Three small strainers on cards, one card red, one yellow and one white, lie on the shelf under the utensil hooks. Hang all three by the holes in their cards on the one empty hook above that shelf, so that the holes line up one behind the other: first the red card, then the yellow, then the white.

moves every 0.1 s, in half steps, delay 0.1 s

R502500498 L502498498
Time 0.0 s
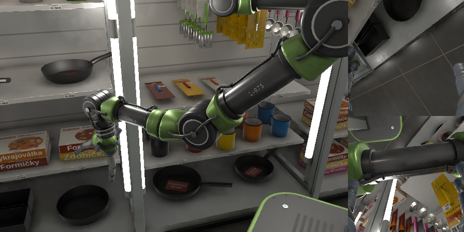C527 R590514513500600500413500550126t500425646i512574647m488574647e548538537 L435661476459588524576548456126t500575645i512426647m488426647e520598428

L509496491502506504500
L520492476501514508500
L535488455503524514500
R502498498 L548484438504532520500
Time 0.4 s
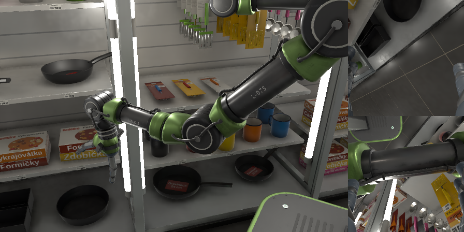C527 R590514513500600500413500550126t500425646i512574647m488574647e548538536 L437660475457587526573550453126t500575645i512426647m488426647e522600426

L557480431504538522500
L561478428504542524500
L563476436504542524500
L566478444501542526500
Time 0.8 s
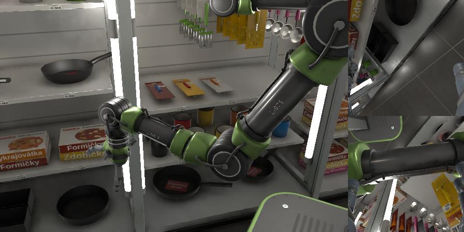C527 R590514513500600500413500550126t500425646i512574647m488574647e548538536 L446657464454580538554559440126t500575645i512426647m488426647e537612416

L566476458499542526500
L571474473497542526500
L574472487496542524500
L576470502494542523500
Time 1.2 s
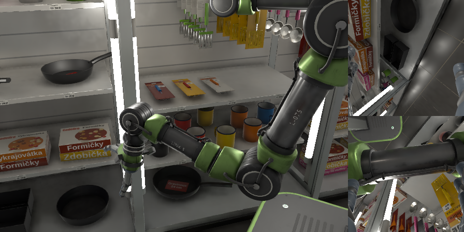C527 R590514513500600500413500550126t500425646i512574647m488574647e548538536 L458653457453573550528566430126t500575645i512426647m488426647e553619407

L579468516491542525500
L582466528489542525500
L585466537487540525500
L586464543487540525500
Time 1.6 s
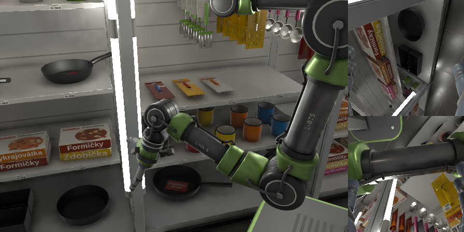C527 R590514513500600500413500550126t500425646i512574647m488574647e548538536 L471647460456570557501563423126t500575645i512426647m488426647e566622402

L586464547487540525500
L586464549487540525500
L587464551487540525500
L585464551487540525500
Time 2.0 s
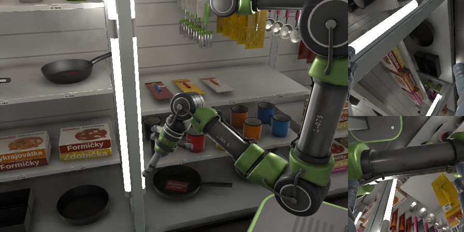C527 R590514513500600500413500550126t500425646i512574647m488574647e548538536 L485641468460568561474555421126t500575645i512426647m488426647e575623397

L583464551487542525500
L579464554487542525500
L570462561486542523500
L560462568484540522500
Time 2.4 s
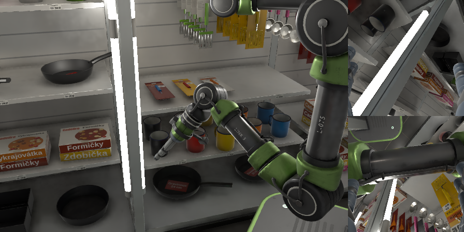C527 R590514513500600500413500550126t500425646i512574647m488574647e548538536 L499635477465568565448543426126t500575645i512426647m488426647e579623393

L546462579482540520500
L533462588482540520500
L521462597480540518500
L510462603478540516500
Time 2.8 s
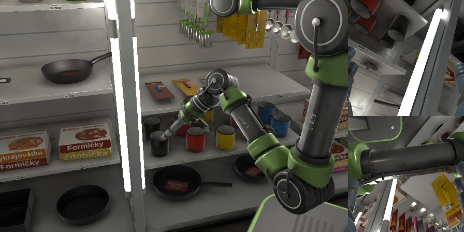C527 R590514513500600500413500550126t500425646i512574647m488574647e548539536 L507629491472571564427528437126t500575645i512426647m488426647e575623397

L497460612476540516500
L486460619477540514500
L480460625475540514500
L476460624475538514500
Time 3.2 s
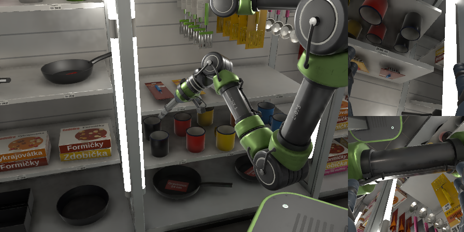C527 R590514513500600500413500550126t500425646i512574647m488574647e548538536 L506623510480578560413513453126t500575645i512426647m488426647e567621415

L479464612477534514500
L483468595481528512500
L488478563487520507500
L493486533
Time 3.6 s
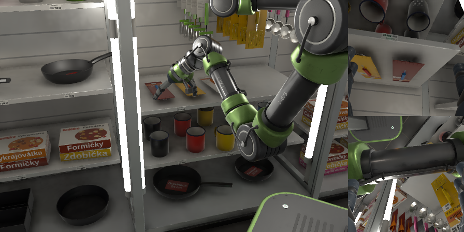C527 R590514514500600500413500550126t500425646i512574647m488574647e548538536 L503618529485584552405501470126t500575645i512426647m488426647e559613434

hold
hold
hold
hold
hold
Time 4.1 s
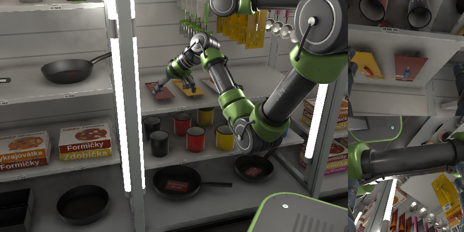C527 R590514514500600500413500550126t500425646i512574647m488574647e548538536 L502617531486585551404500473126t500575645i512426647m488426647e557611438

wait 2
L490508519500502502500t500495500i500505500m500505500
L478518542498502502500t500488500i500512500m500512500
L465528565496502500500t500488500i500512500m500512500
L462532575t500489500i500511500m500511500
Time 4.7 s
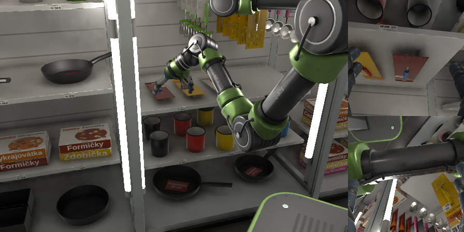C527 R590514513500600500413500550126t500425646i512574647m488574647e548538536 L500619535486585550404500474115t500567646i512435647m488435647e557610440

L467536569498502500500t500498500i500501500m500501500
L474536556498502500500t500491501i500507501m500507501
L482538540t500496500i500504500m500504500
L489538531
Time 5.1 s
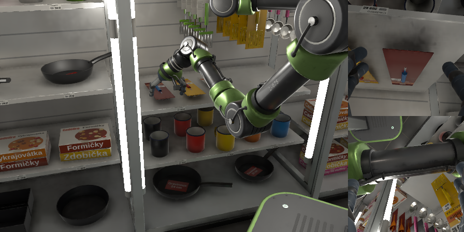C527 R590514514500600500413500550126t500425646i512574647m488574647e548538536 L494625547487587548403500474098t500557646i512443647m488443647e553604448

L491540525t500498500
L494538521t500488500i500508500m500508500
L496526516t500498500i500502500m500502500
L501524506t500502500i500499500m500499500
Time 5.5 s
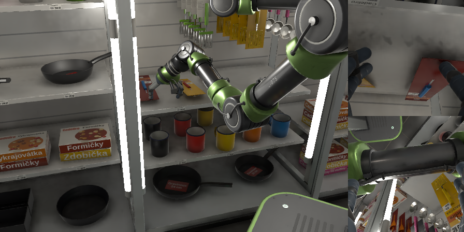C527 R590514513500600500413500550126t500425646i512574647m488574647e548538536 L492630551486586549403499474088t500553646i512448647m488448647e552601451

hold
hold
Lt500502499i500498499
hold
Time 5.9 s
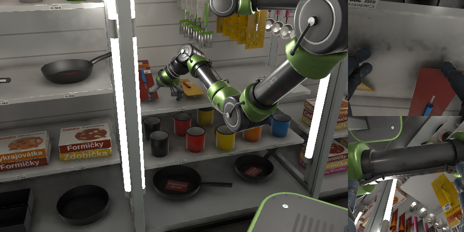C527 R590514514500600500413500550126t500425646i512574647m488574647e548538536 L493633552487587548403500475094t500556646i512446647m488446647e551601452

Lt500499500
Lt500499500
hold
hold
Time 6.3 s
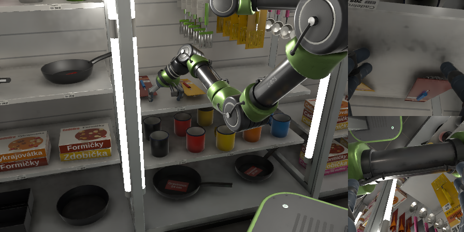C527 R590514514500600500413500550126t500425646i512574647m488574647e548538536 L493633552487587548403500475094t500556645i512445646m488446647e551601451

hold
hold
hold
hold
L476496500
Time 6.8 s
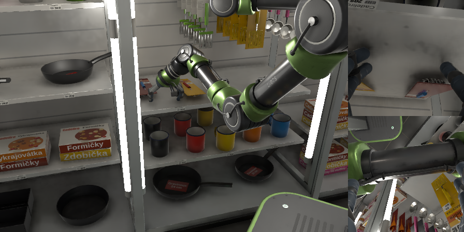C527 R590514514500600500413500550126t500425646i512574647m488574647e548538536 L493633552487587548403500475094t500556645i512445646m488446647e551601451

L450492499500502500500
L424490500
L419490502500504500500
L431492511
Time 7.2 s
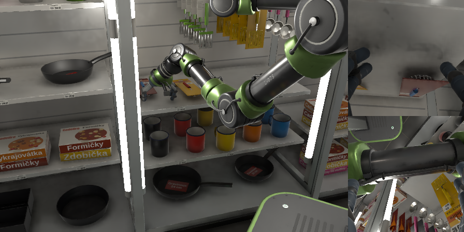C527 R590514514500600500413500550126t500425646i512574647m488574647e548538536 L484632552488587548403500475094t500556645i512445646m488446647e548599453

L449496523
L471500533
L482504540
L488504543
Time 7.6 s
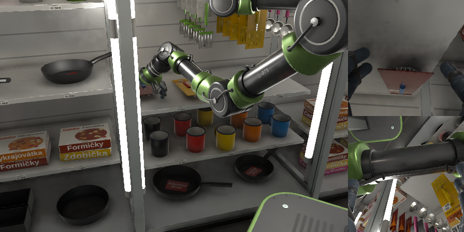C527 R590514514500600500413500550126t500425646i512574647m488574647e548538536 L476632556488587548403500476094t500556645i512445646m488446647e542592457

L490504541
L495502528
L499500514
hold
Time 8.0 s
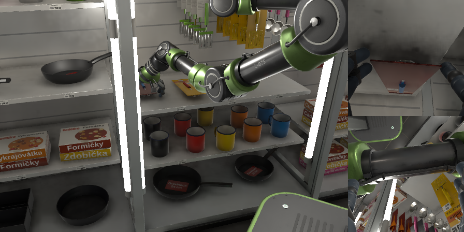C527 R590514514500600500413500550126t500425646i512574647m488574647e548538536 L474633563488587548403500476094t500556645i512445646m488446647e539584463

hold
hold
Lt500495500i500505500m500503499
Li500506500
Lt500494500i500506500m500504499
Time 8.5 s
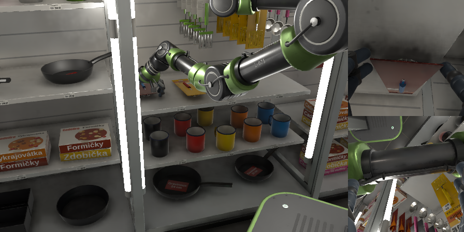C527 R590514514500600500413500550126t500425646i512574647m488574647e548538536 L474633563488587548403500476089t500554645i512447646m488448647e539583464

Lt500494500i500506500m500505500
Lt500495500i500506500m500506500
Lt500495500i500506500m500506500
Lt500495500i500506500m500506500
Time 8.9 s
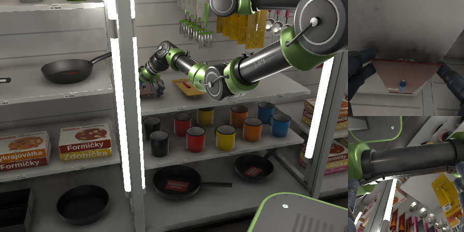C527 R590514514500600500413500550126t500425646i512574647m488574647e548538536 L474633563488587548403500476076t500547645i512454646m488453646e539583464

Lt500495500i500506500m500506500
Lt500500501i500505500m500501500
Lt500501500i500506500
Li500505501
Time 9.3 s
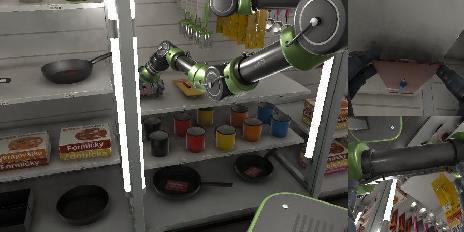C527 R590514514500600500413500550126t500425646i512574647m488574647e548538536 L474633563488587548403500476072t500546646i512459646m488455646e539583464

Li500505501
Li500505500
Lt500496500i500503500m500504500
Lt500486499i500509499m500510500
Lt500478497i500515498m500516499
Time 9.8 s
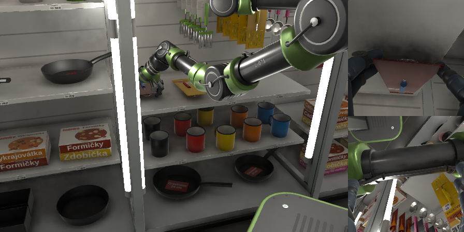C527 R590514514500600500413500550126t500425646i512574647m488574647e548538536 L474633563488587548403500476071t500547645i512462647m488455646e539583464

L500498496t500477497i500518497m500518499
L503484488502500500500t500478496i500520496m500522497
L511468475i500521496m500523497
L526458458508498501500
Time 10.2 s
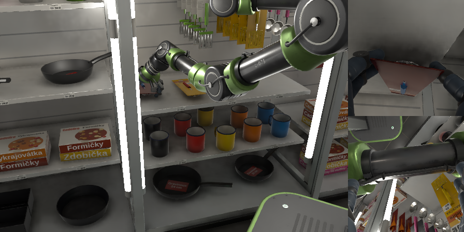C527 R590514514500600500413500550126t500425646i512574647m488574647e548538536 L474633562488587548403500476063t500540645i512464646m488457647e539584463

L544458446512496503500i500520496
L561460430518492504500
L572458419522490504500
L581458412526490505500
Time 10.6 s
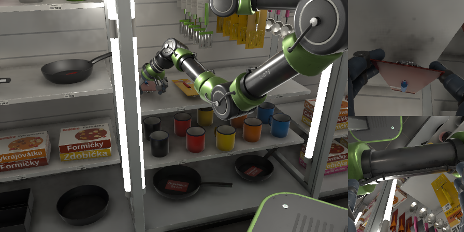C527 R590514514500600500413500550126t500425646i512574647m488574647e548538536 L480626555486584553403500474063t500541645i512464646m488457647e545596455

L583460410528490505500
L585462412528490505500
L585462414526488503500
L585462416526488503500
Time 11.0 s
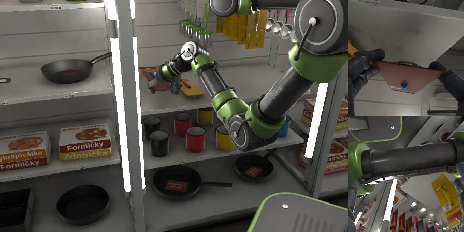C527 R590514514500600500413500550126t500425646i512574647m488574647e548538536 L494620540480574564405502469063t500541645i512464646m488457647e556611438

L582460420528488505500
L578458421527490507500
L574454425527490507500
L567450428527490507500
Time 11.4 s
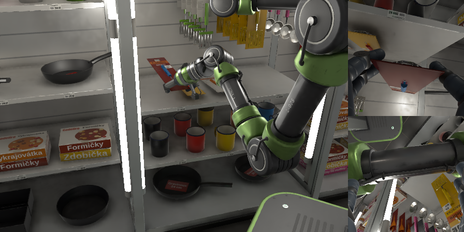C527 R590514514500600500413500550126t500425646i512574647m488574647e548538536 L507613527473563573407504462063t500541645i512464646m488457647e566619422

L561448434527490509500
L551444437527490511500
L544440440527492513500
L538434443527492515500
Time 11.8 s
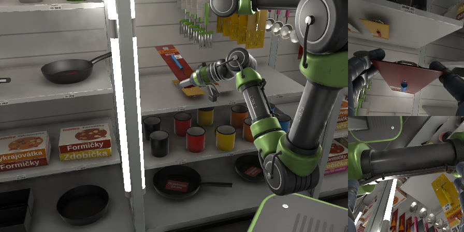C527 R590514513500600500413500550126t500425646i512574647m488574647e548538536 L518604516466550580410506458063t500541645i512464646m488457647e572622409

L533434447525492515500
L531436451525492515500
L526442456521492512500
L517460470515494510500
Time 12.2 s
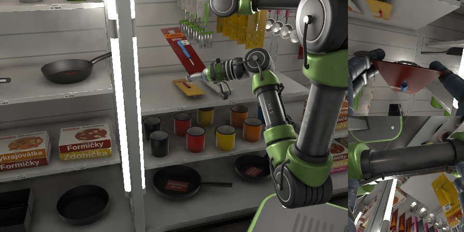C527 R590514513500600500413500550126t500425646i512574647m488574647e548538536 L524593507459535584411505454063t500541645i512464646m488457647e575623399

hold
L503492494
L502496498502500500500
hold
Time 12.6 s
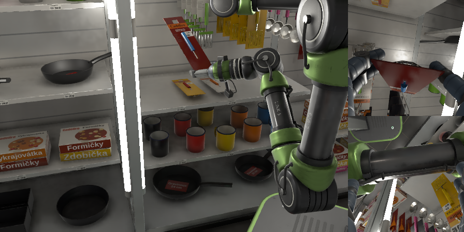C527 R590514513500600500413500550126t500425646i512574647m488574647e548539536 L526588503455528585412504452063t500541645i512464646m488457647e576623395

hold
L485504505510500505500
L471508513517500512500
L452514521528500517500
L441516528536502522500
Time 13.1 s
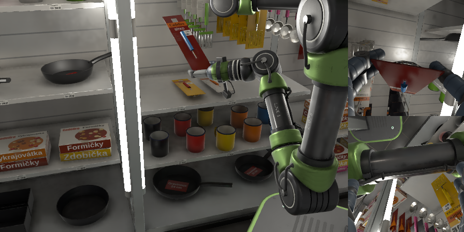C527 R590514513500600500413500550126t500425646i512574647m488574647e548539536 L524588504455523586412505452063t500541645i512464646m488457647e576623394

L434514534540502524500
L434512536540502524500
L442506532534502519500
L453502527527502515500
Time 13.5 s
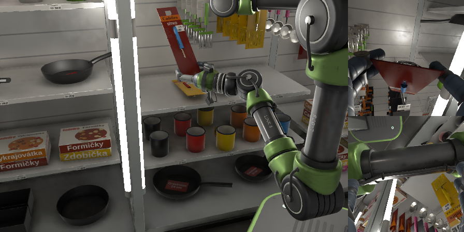C527 R590514513500600500413500550126t500425646i512574647m488574647e548538536 L513590509454499589411503454063t500541645i512464646m488457647e577623391

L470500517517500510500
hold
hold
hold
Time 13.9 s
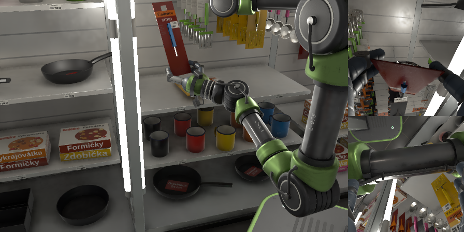C527 R590514513500600500413500550126t500425646i512574647m488574647e548538536 L506590513455484588411502455063t500541645i512464646m488457647e576623394

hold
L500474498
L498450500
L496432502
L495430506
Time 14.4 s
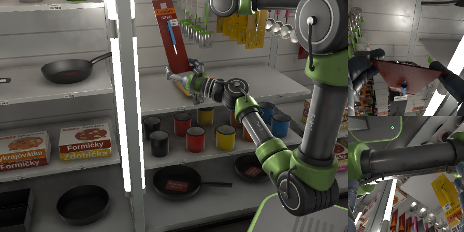C527 R590514513500600500413500550126t500425646i512574647m488574647e548538536 L506587513455484588411502455063t500541645i512464646m488457647e576623395

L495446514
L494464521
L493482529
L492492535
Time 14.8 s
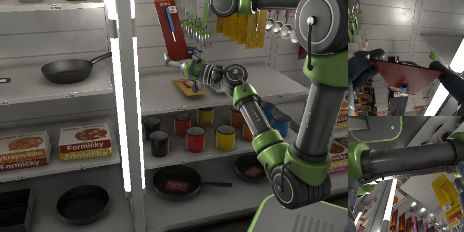C527 R590514513500600500413500550126t500425646i512574647m488574647e548538536 L505578515455484588411502454063t500541645i512464646m488457647e574623401

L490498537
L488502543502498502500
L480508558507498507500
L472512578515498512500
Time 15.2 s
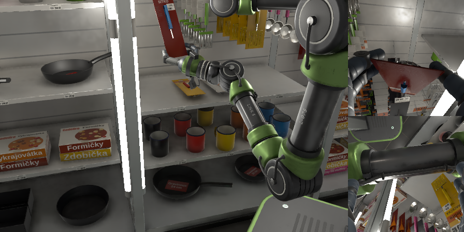C527 R590514513500600500413500550126t500425646i512574647m488574647e548538536 L503577521455484588411502454063t500541645i512464646m488457647e572622407

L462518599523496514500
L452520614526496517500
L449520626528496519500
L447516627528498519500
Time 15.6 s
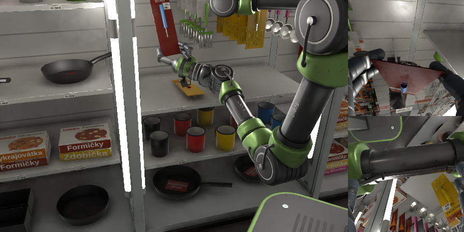C527 R590514513500600500413500550126t500425646i512574647m488574647e548538536 L497580537454471584412501452063t500541645i512464646m488457647e567619420

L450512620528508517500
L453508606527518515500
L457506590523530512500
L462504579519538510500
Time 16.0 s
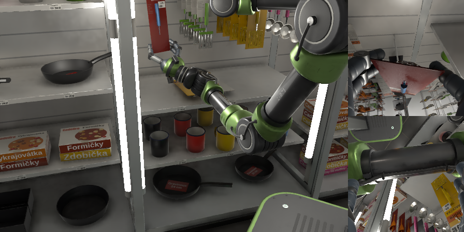C527 R590514514500600500413500550126t500425646i512574647m488574647e548538536 L488582557461453579411499455063t500541645i512464646m488457647e558610441

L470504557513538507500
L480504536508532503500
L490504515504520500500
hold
